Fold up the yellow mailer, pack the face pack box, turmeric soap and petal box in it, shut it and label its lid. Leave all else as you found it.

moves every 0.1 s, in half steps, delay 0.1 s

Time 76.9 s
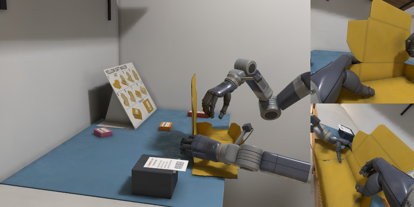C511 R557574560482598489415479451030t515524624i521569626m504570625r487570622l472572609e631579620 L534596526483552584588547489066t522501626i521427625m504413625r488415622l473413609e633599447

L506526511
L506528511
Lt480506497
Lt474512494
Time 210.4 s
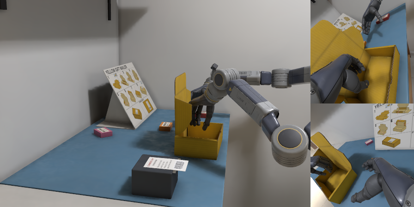C511 R546576611498546411401513509090t515494624i521599625m504599625r487600621l472597606e649548639 L540584551493599511543513411030t515476625i521431626m504431626r488430622l473428609e589571460

R438510493467548470500e478520485 L502564498
R429510486468546472500e463516479 L502552498
R425506482475534481500e450500473 L502540498
R428502480489516492500e434492463 L501532496
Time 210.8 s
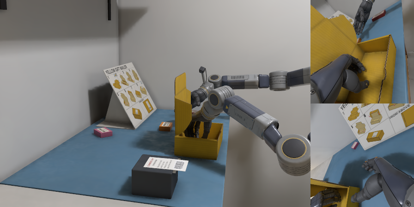C511 R530578610474526407415539535090t515494624i521599625m504599625r487600621l472597606e642550635 L540597552494599513542514410030t515476625i521431626m504431626r488430622l473428609e593577460

R446500473497506496500 L501530496
R473498465 L502538498t499500500
R493500469 L500542500
R506504473 L500542502498500498500t498503501
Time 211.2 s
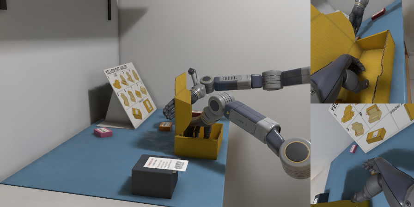C511 R521578603470524408418542537090t515494624i521599625m504599625r487600621l472597606e635549630 L540599551493599513542515411027t516473623i521431626m504431626r488430622l473428609e594578460

R523506479
R544504482 Lt498504502
R549500477e553494533 Lt498504502
R542500470t499498500 Lt497504502
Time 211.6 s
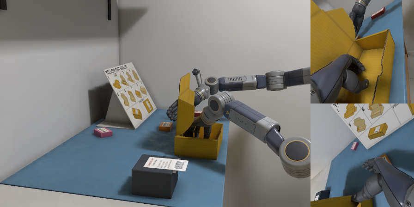C511 R528578598470524408418542538087t516497625i521599625m504599625r487600621l472597606e644550636 L540599551494599512542514410028t516474623i521431626m504431626r488430622l473428609e593578460

R525500462t499495499 Lt497505502
R506500457t498492498
R485500452500502500500t499492498 Lt497505502
R468500444500506500500t499492498
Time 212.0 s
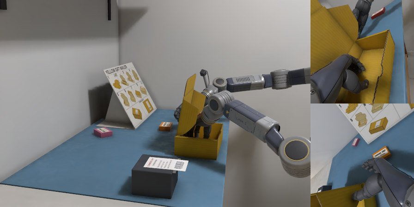C511 R532578591469524408418542538087t514497625i521599625m504599625r487600621l472597606e646549637 L540599551494599512542514410029t516475624i521431626m504431626r488430622l473428609e593578461

R456500446500508500500t500494499e457476482 Lt497505502
R449502457500510500500 Lt497505502
R448502473500510500500t502500500
R450502489t502503501
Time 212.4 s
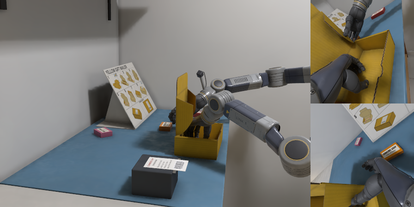C511 R523578581464523410420542543096t513488623i521599625m504599625r487600621l472597606e637545633 L540599551494599512542514410029t515474624i521431626m504431626r488430622l473428609e593577461

R454502501t503505502 Lt497506502
R459504508t503506502 Lt497507502
R467504507t503507502
R478504503t503508502
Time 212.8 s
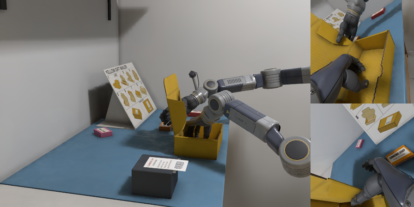C511 R515578581463523410421542544094t513489623i521599625m504599625r487600621l472597606e631548627 L540599551494599512542514410028t515474625i521431626m504431626r488430622l473428609e593577461

R508502499t504508502 Lt497508501
R544500494t504510502e540476537
R569500504t504509502
R581500527500496498500 Lt497509501
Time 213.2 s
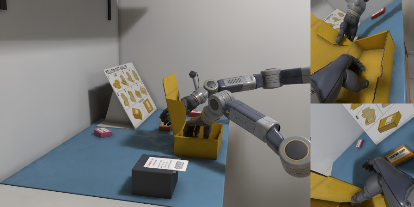C511 R522578581462523410421542545088t517496625i521599625m504599625r487600621l472597606e638544633 L540599551494599512542514411028t515474624i521431626m504431626r488430622l473428609e593577461

R577498542500492498500
R563496546500492500500t500501500
R539496535500494500500t498497499
R514498514t498495499
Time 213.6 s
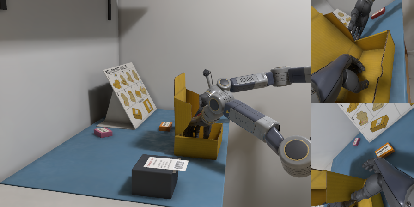C511 R536577589466523409419542541085t517499625i521599625m504599625r487600621l472597606e651547640 L540599551494599512542514410029t515475624i521431626m504431626r488430622l473428609e593577461

Rt498496499 Lt497509502
hold
hold
hold
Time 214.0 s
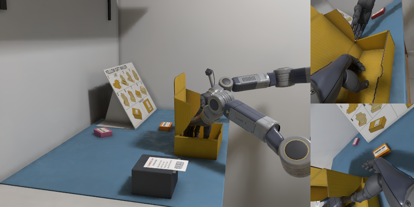C511 R537577590467523409419542540089t515495624i521599625m504599625r487600621l472597606e652547640 L540599551494599512542514411029t515475624i521431626m504431626r488430622l473428609e593577461

Lt497510501
Re504516497
Re505542491
Re506556485
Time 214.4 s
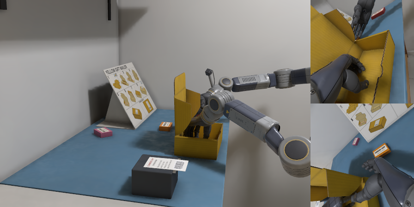C511 R537577590467523409419542540089t515494624i521599625m504599625r487600621l472597606e652551639 L540599551494599512542514411029t515475624i521431626m504431626r488430622l473428609e593578461

Re503556481
Re501560476
Re498562470
Re495558466
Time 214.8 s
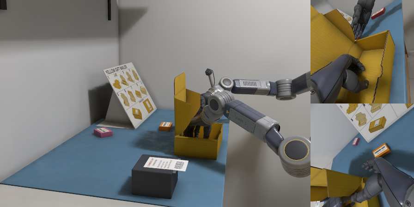C511 R537577590467523409419542540089t515494624i521599625m504599625r487600621l472597606e653564634 L540599551494599512542514410030t515475624i521431626m504431626r488430622l473428609e593577461

Re493554465
Re490552461 Lt497509502
Re488550457
Re485546454
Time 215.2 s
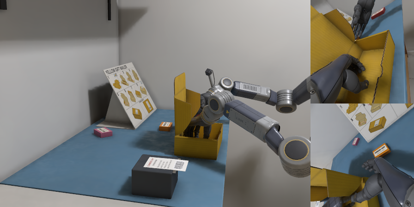C511 R537577590467523409419543540089t515494624i521599625m504599625r487600621l472597606e651576625 L540599551494599512542514411029t515475624i521431626m504431626r488430622l473428609e593578461

Re483540452
Re481536452
Re481532450
Re482524456
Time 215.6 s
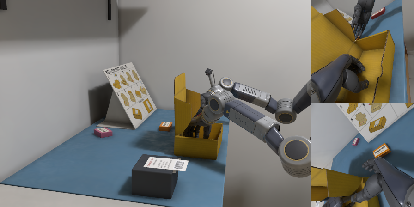C511 R537577590467523409419543540089t515494624i521599625m504599625r487600621l472597606e647584614 L540599551494599512542514411029t515475624i521431626m504431626r488430622l473428609e593577461

hold
hold
hold
R531498504t500506500i500494500m500495500r500494500l500497502 L502510498t497518501i500492500m500493500r500492500l500493500
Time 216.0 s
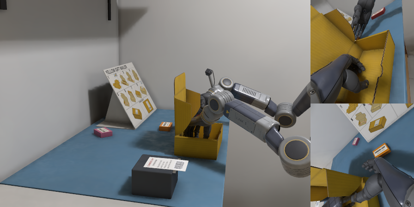C511 R537577590467523409419543540089t515494624i521599625m504599625r487600621l472597606e646586612 L540599551494599512542514411029t515475624i521431626m504431626r488430622l473428609e593577461

R565494503502500500500 L502474498t498529499i500484499m500485499r500487500l500484500
R582488496506500501500t500505500i500495500m500495500r500495500 L507426495t498540496i500477499m500477499r500479500l500478498
R587480488513494504500t500505500i500498500r500497500 L521388493t501519498i500482500m500482500r500483500l500484497e471456494
R566480482531484506500t500501500m500498500 L536398487t502502500i500490500m500489500r500488500e476460489
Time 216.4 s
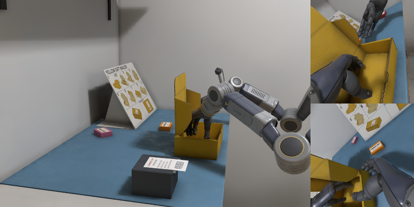C511 R552575590467528410418540542077t515501624i521593625m504594625r487594621l472594607e657592609 L541585551494599512542514410086t513510623i521408625m504409625r488410622l472406608e589572460

R536484483549478507500r500499500 L548422485t502492502l500497499e488476488
R516486484558474510500 L564446479t501493501e500492484
R512488484558472510500 L579464473e509506477
R512488484558474508500 L577480459502496500500
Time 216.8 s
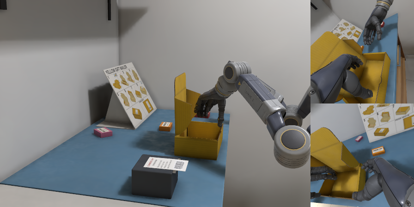C511 R558573587480561423409517538075t515502624i521592625m504593625r487593621l472594607e655587616 L555572546494599513542514411081t515502624i521406625m504405625r488405622l472404606e589570456

R512488484558474510500 L566492442502490502500
R512488482558474510500 L553498418505484503500
R512490482558476510500 L544500397509478505500
R512492482558474510500 L538500383511474507500
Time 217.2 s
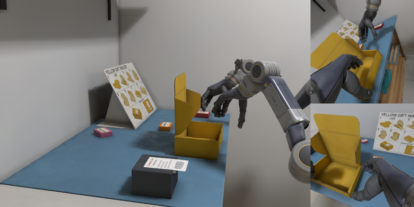C511 R561572585486588454403496522075t515502624i521592625m504593625r487593621l472594607e650580621 L567571529489598517552520417081t515501624i521406625m504405625r488405622l472404606e600579444

R512492482558474510500 L535502380509474507500e599556443
R512492482556476510500 L534502384507474505500e603550457
R514494482556476508500 L530502397507476505500e602546479
R518496481558474508500 L525500422505482503500
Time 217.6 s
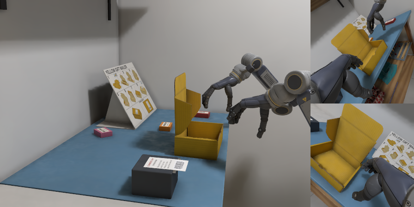C511 R563571583485599494401484498075t515502624i521592625m504593625r487593621l472594607e646572625 L574571504479596521566529431081t515501624i521406625m504405625r488405622l472404606e623592436

R521498481556474510500e486464516 L519500447504488501500
R533498479552476509500 L508502473
R553498478542480508500 L503502492
R582500482511488507500
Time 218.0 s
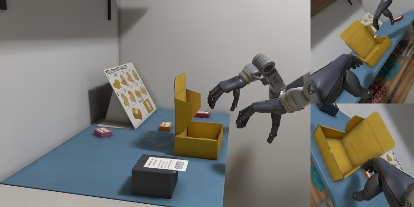C511 R570570580476593528405483474075t515502624i521592625m504593625r487593621l472594607e644566628 L576571497478595522569531435081t515501624i521406625m504405625r488405622l472404606e631595436

R608502491480496505500e580548509
R621504499462498503500e621572497
R620504505456496502500
R602502504462498503500
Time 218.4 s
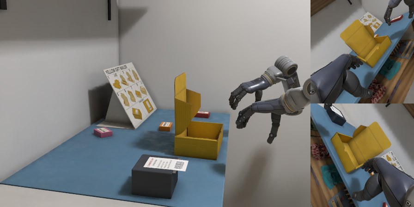C511 R595571578471596507407474475075t515501624i521592625m504592625r487593621l472594607e669581627 L576571497478595521569531435081t515501624i521406625m504405625r488405622l472404606e631595436

R577502499470498502500
R540500498482498501500 L500500498
R512500498
hold
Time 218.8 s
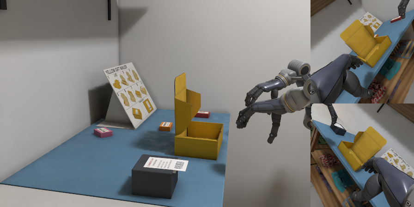C511 R605571577469595493408469478075t515501624i521592625m504592625r487593621l472594607e684591617 L576571497478595521569531435081t515501624i521406625m504405625r488405622l472404606e630595436

hold
hold
hold
R504498499
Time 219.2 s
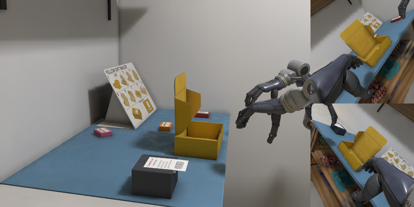C511 R605571577470595493407469478075t515501624i521592625m504592625r487593621l472594607e683590618 L576571497478595521569531435081t515501624i521406625m504405625r488405622l472404606e630595436

R506496499 L504498497
hold
R504498497
hold
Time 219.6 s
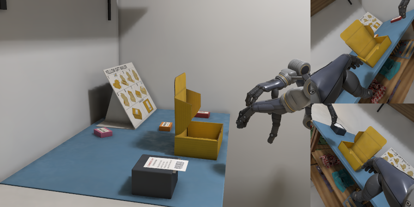C511 R606571577470595493407469479075t515501624i521592625m504592625r487593621l472594607e683590618 L576571497478595521569531435081t515501624i521406625m504405625r488405622l472404606e630595436

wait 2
B500499496
B501497487
B502494476
B503491466
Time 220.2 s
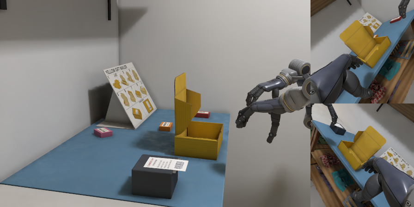C511 R607571580470595494407469481075t515501624i521592625m504592625r487593621l472594607e687590619 L576571501478595522568531433081t515501624i521406625m504405625r488405622l472404606e627595439

B503488456
B503485448
L504498501 B504484440
B504483434
